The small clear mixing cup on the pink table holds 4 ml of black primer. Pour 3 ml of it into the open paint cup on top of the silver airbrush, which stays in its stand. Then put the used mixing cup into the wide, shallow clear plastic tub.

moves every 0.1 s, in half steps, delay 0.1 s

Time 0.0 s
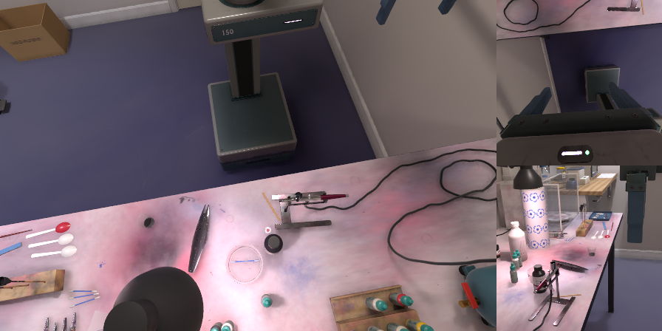C567 R569587361500600500401500483110e511497420

hold
R488504494500498500500
R469510486499496498496
R446518475497492500500
R426526465494490499497
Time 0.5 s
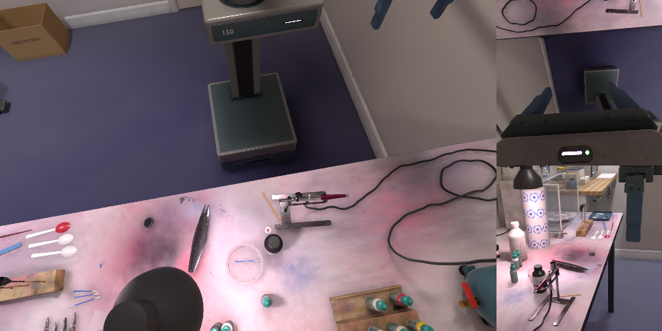C567 R563590358500600499402500480106e509497420

R414530459494490499500
R410532457494488499497
R409532456494488499500
R409532456494488499497
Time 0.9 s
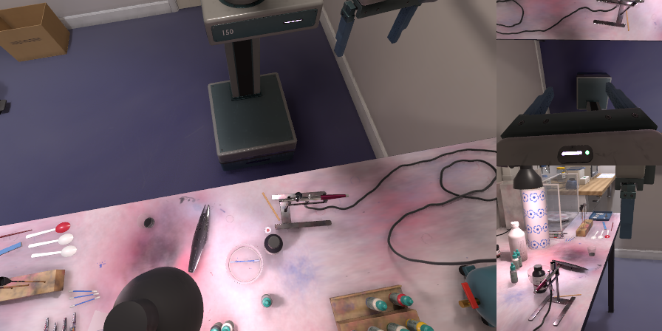C567 R546596350501600495404500472100e505496419

R408532457493488498500
R408532457493490498497
R410530457494490499500
R410532457494488499497
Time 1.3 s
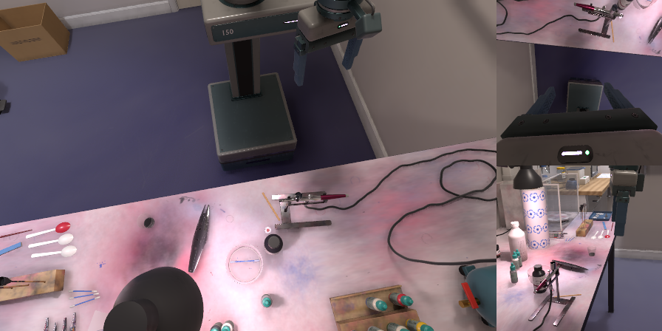C567 R526603341504600491407500464094e500496416

R410532457495488496500
R409532456495488496497
R409532456493490498500
R410532457493490498497
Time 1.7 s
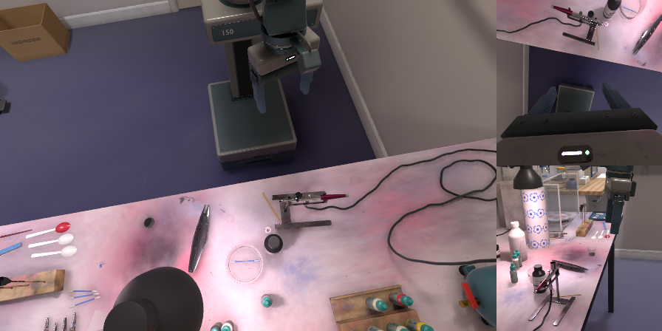C567 R507610331507599488410501456088e494499409

R410532457494488499500
R410532457494488499497
R410532457495488496500
R410532457495490496497
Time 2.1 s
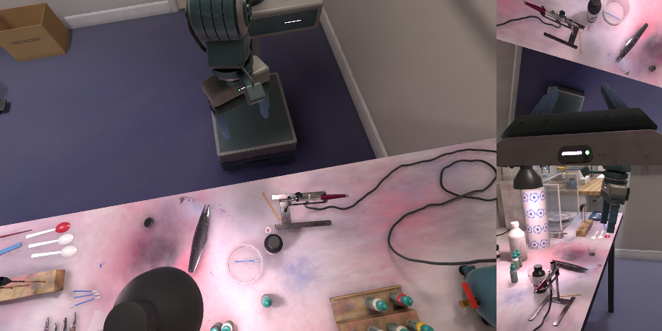C567 R487617321509598485415500448082e486503400

R410532457493490498500
R412532456493488498500
R413532458495488496500
R413534458495490496495
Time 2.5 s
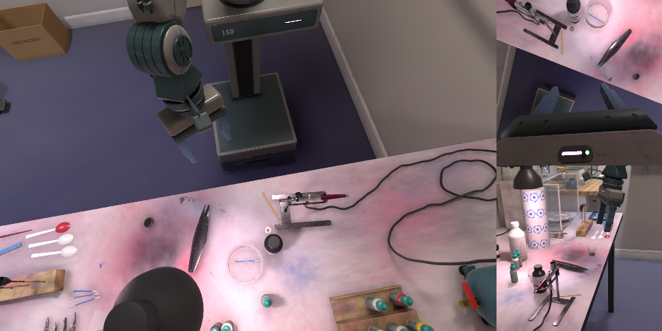C567 R465625310514597482420500440079e470512388

R416534458495490496500
R417534460495490496497
R417536460495490496500
R419538458495488496500
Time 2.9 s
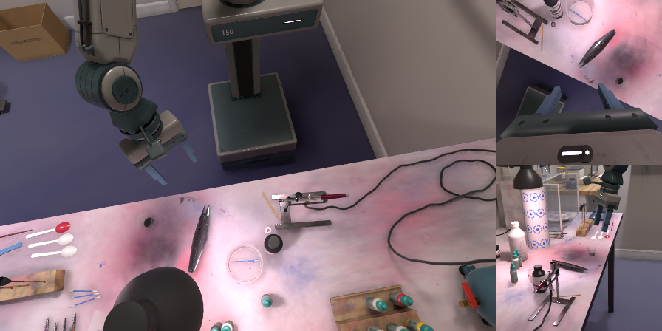C567 R449632302518596480424500434071e460521383

R420538457495490496500
R422540459495490496495
R427542460495490496500
R432546459495492496500
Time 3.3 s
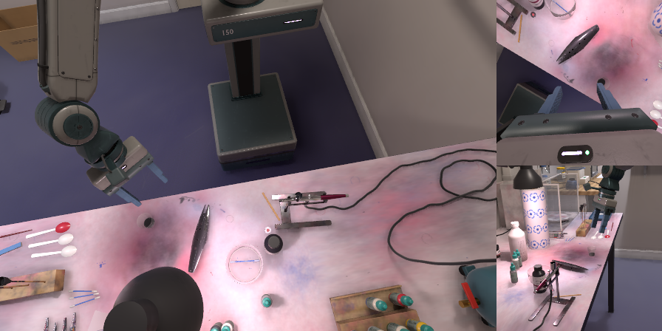C567 R430642292523595479431501427066e444541375

R438550461496492498500
R448554464496492498500
R466552471
R487546480497498500500
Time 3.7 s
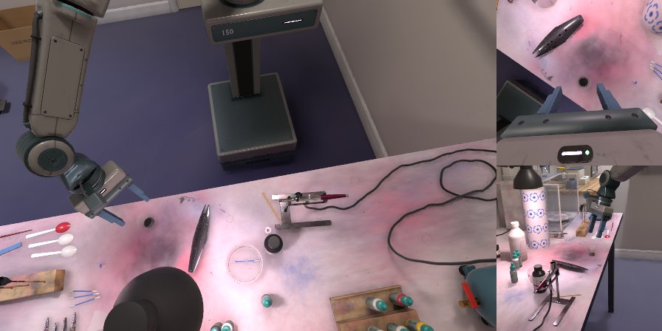C567 R419652285526594478435501424066e438556370

R502528489
R504512495
R502502499500500500500
hold
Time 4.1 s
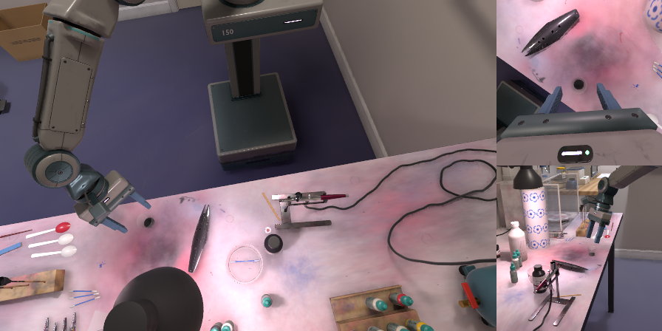C567 R419657283526594478436500423066e437565368

R500498500500500500496
R503508500
R504524499500500500497
R506538498
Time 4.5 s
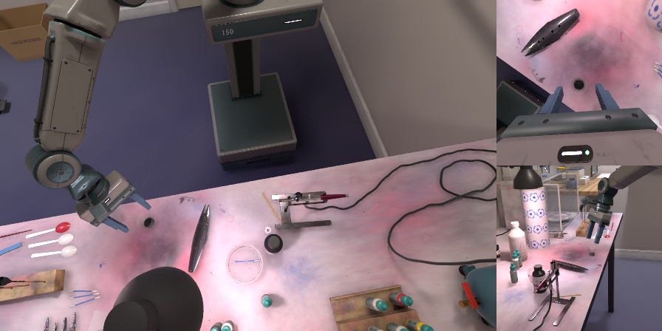C567 R419658283526594478436500423059e437565368

R508540497
R506534498
R504526499
R502516499
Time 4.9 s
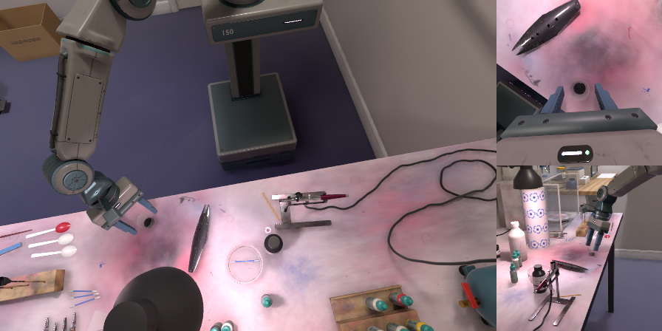C567 R421666282526594478436500423059e437571367

hold
hold
R500500500500500500489
hold
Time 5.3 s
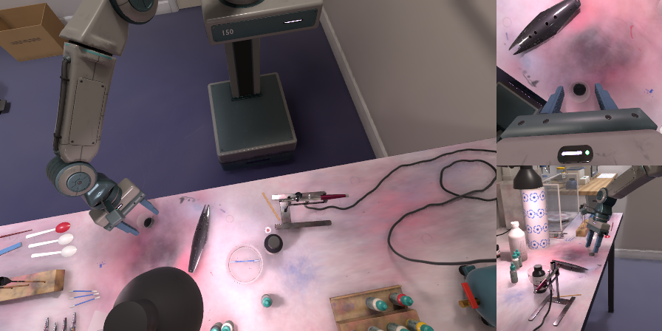C567 R421668282526594478436500423051e438572366

hold
hold
R501498502500500500489
hold
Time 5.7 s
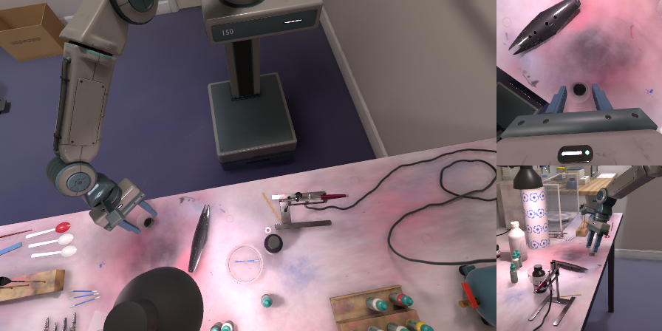C567 R421668282526594478436500423039e438572366

R500494500
R500476500
R503454500
R508446501
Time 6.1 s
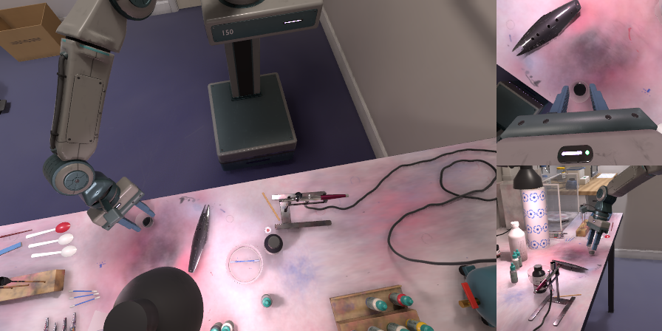C567 R421662282526594478436500423038e438568367

R513454500
R510476500
R503492500
hold
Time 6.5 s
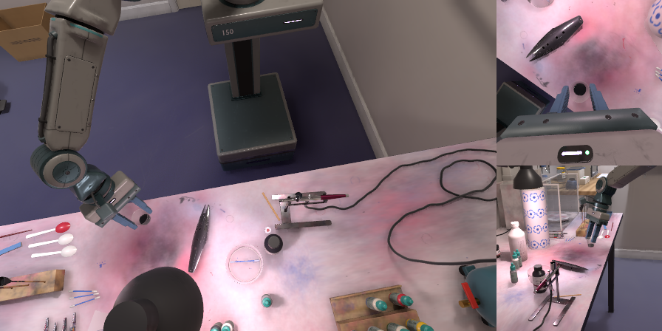C567 R423656282526594478436500423038e439563368

hold
R520484503502496503500
R541466504504492505500
R561450504506486508500e546442495
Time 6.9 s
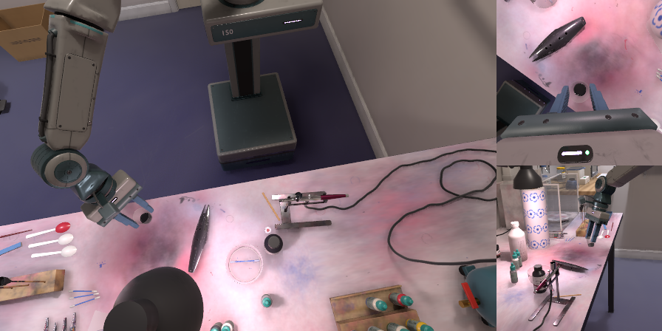C567 R427653283525595480438500422038e441558368

R572444506508482511500e558438494
R582440506510480513500e565438496
R584442509510480513500
R587448510509480516500
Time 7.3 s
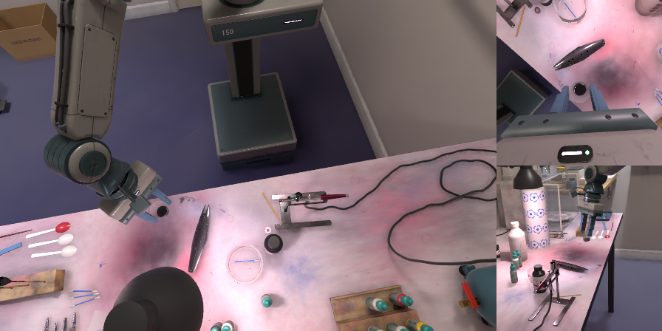C567 R442642284520597488448500415038e451548367

R589456508512478519500
R592464509511476522500
R590470507511476524500
R590478507509478526500
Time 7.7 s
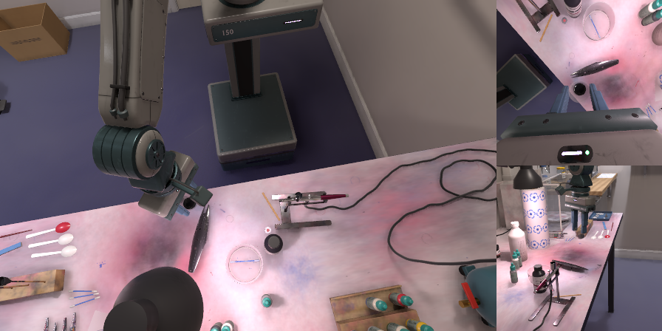C567 R464632286504600499465500406038e472537367

R589486506509478526500
R587490510508476527500
R586490508506478528500
R583490508506480528500
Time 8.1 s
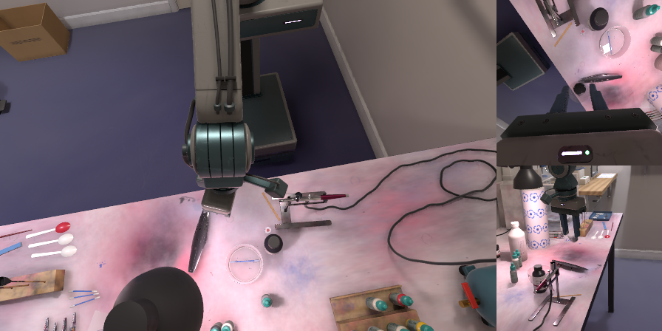C567 R480629288486599502480500402038e485535366

R582494506505480526500
R579500506505482526500
R574502505502484526500
R565508504502488526500
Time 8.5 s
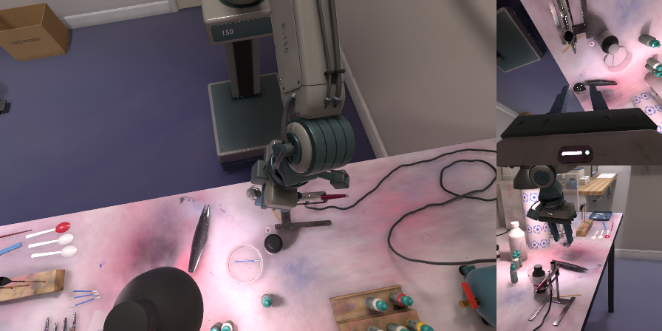C567 R498628289466594502494500400038e503536367

R557514502502492526500
R546516501501496524500
R534516502500498523500
R521510502500498520500
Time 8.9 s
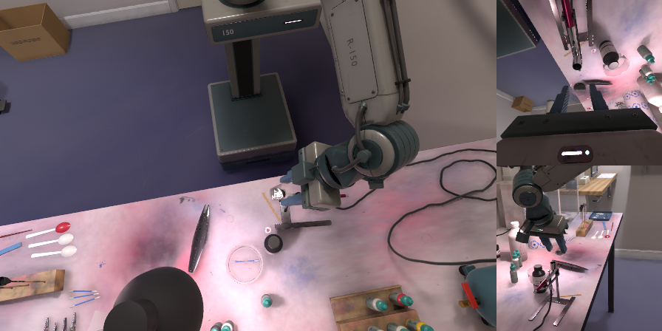C567 R510631290449586501499500400038e517544367

R511506502499498516500
R503504500
hold
hold
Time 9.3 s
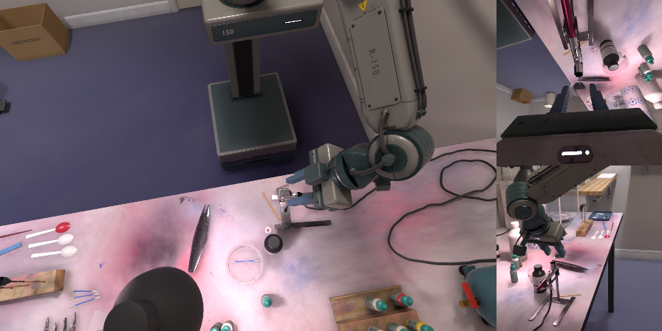C567 R512632290441581500500500400038e523549367

R500500500
hold
hold
hold
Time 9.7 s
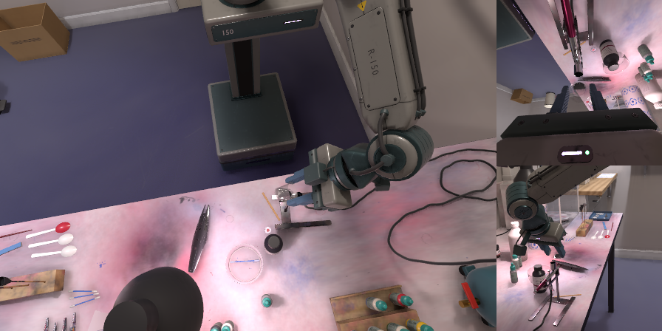C567 R512632290441581500500500400038e523549367

hold
hold
hold
hold
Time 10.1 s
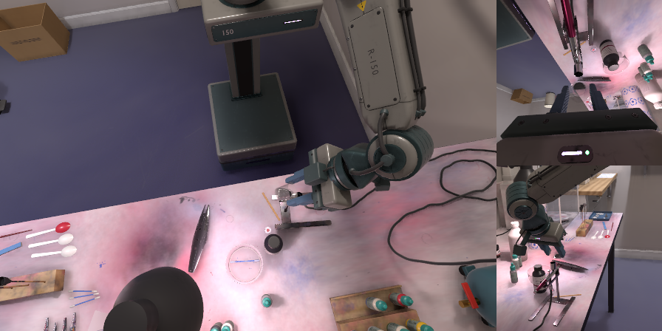C567 R512632290441581500500500400038e523549367

R502502499501500504500
R502502499500500507500
R504504499502500509500
R503502500500500510500
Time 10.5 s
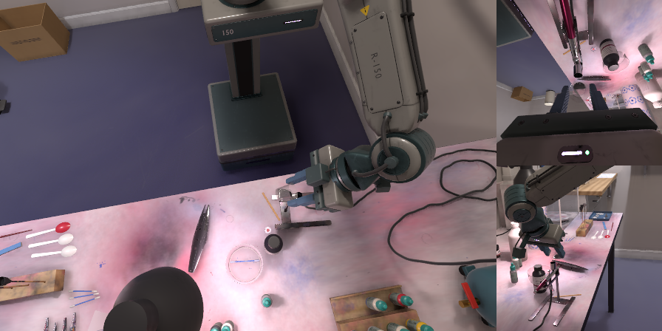C567 R512633290438578500500500400038e525551367

R502504499499500508500
R502504499500500507500
R502502499500500507500
R502500499500500507500
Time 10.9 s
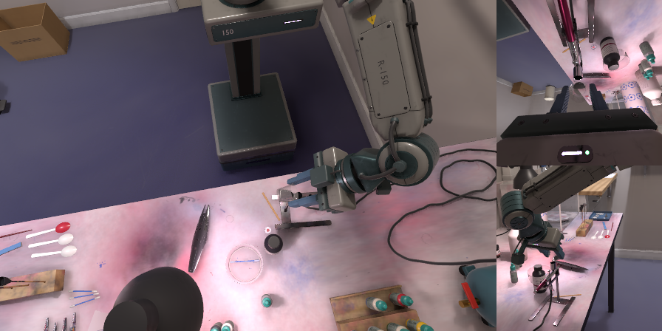C567 R513634290433575500500500400038e527555366

R501500502500500507500
R500500500499500506500
R500500500499500506500
hold
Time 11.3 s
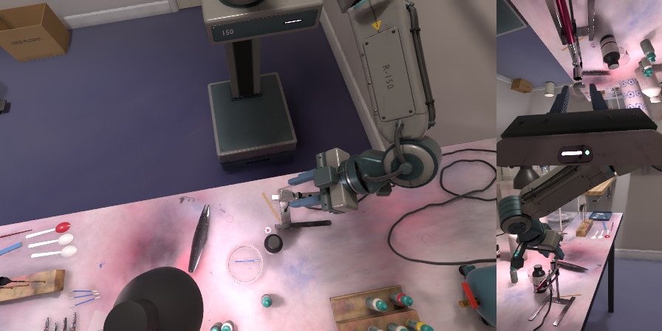C567 R513634290430571500500500400038e529557366

R500500500500500503500
R500498500500500503500
R500500500501500504500
R500500500
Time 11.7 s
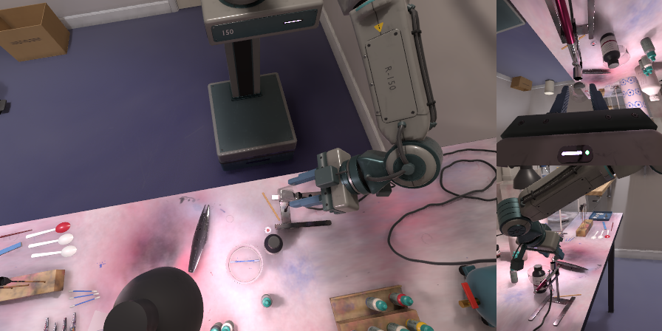C567 R513633290429570500500500400038e529557366

R500500500500500503500
R500498500500500503500
hold
R500500500501500502500
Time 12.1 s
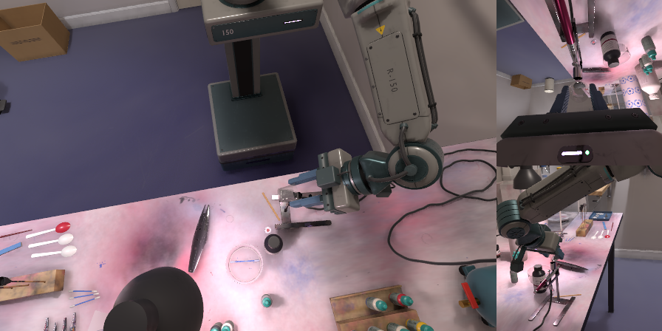C567 R513633290427568500500500400038e530559366

hold
R500500500500500503500
R500498500
hold
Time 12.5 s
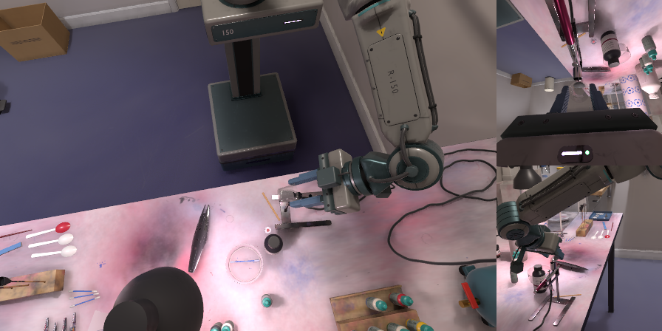C567 R513633290426567500500500400038e530560366

hold
hold
R500500500501500502500
hold
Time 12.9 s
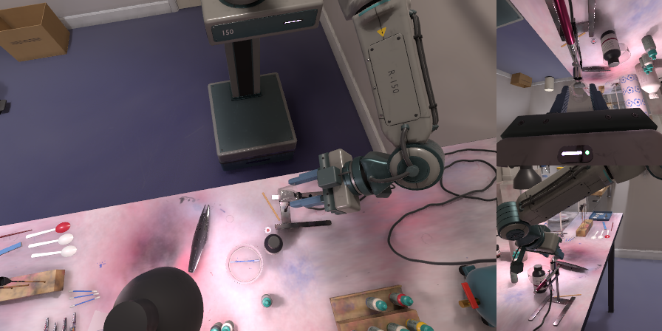C567 R513633290426567500500500400038e530560366

R500500500500500503500
hold
hold
hold
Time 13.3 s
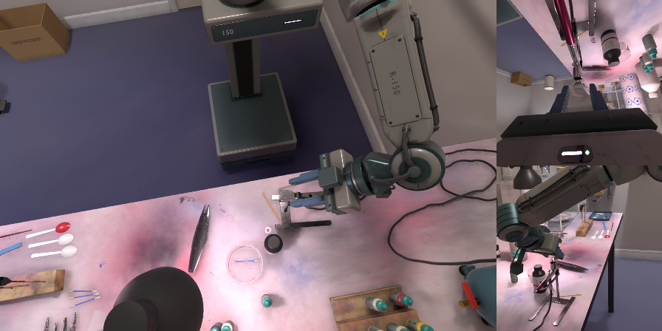C567 R513633290425566500500500400038e531561366

hold
R498500501500500503500
hold
R500500500
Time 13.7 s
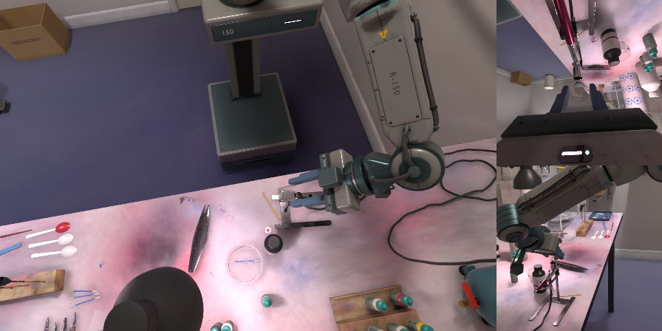C567 R513633290424565500500500400038e531561366

hold
R500500500501500502500
hold
hold
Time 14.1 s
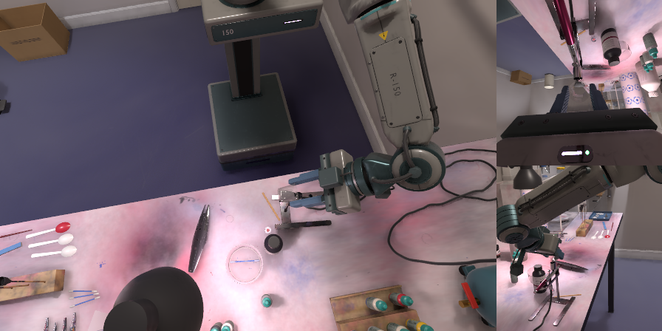C567 R513633290423564500500500400038e531562366

R500498500498500501500
hold
R500498500501500502500
R500498500501500502500
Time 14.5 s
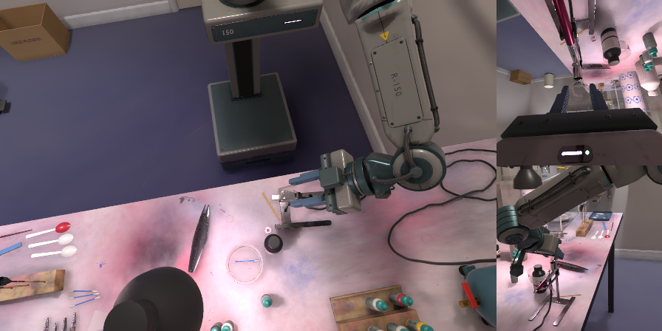C567 R513633290423564500500500400038e531562366

hold
R500500500498500501500
hold
R500500500501500502500
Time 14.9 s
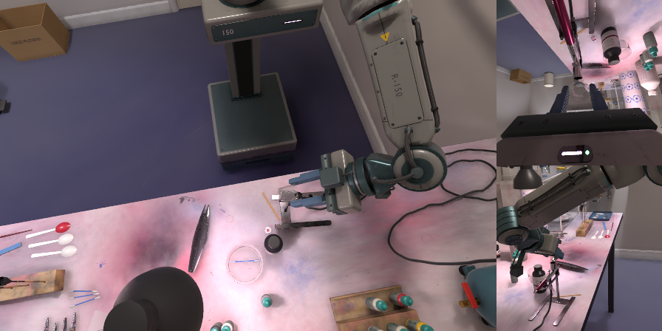C567 R513633290422563500500500400038e532562366

hold
hold
hold
hold
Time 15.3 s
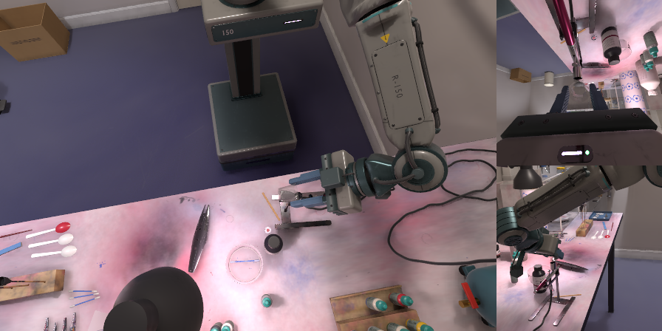C567 R513633290422563500500500400038e532563366

hold
hold
hold
R500500500498500501500
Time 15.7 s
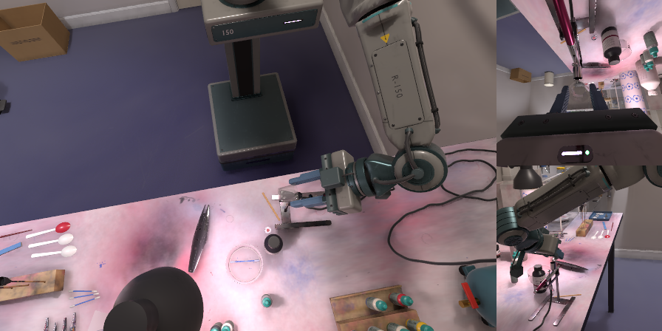C567 R513633290422563500500500400038e532563366

R500500500500500503500
R500500503500500503500
R498500501500500503500
hold
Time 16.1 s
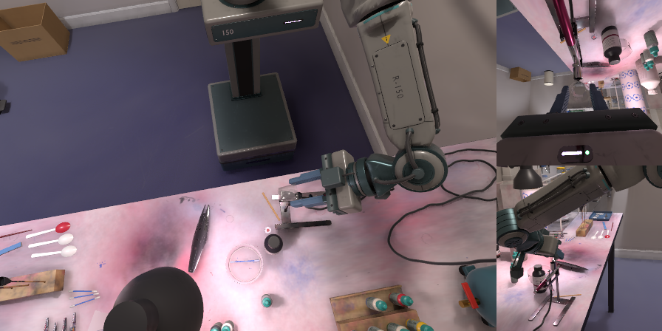C567 R513633290421561500500500400038e532563366

hold
R500500500501500502500
R501500502500500503500
R500500500500500503500
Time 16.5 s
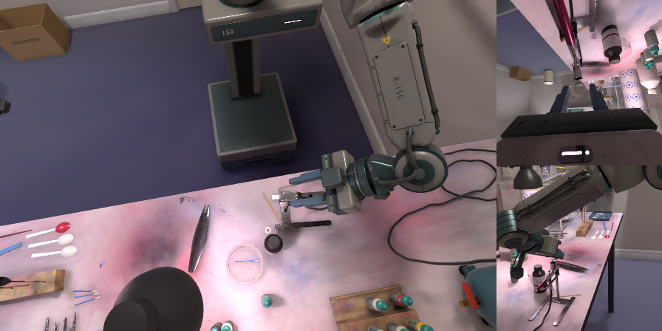C567 R513633290420560500500500400038e532564366

R500498500
hold
R500498500501500502500
R500500500500500503500
